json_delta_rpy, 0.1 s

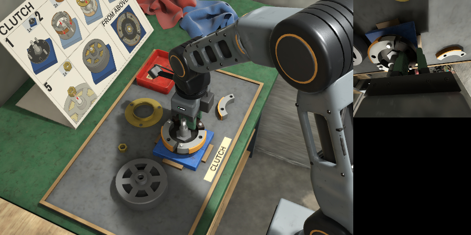R 428 -193 72, 0 0 -100, 0 -100 0, 23. Base. Camera 180 355 822, 29 -56 -78, -90 -44 -2

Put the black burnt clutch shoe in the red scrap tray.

{"arm": {"position": {"x": 0.0, "y": 0.0, "z": 2.9}, "grip": 0.00}}
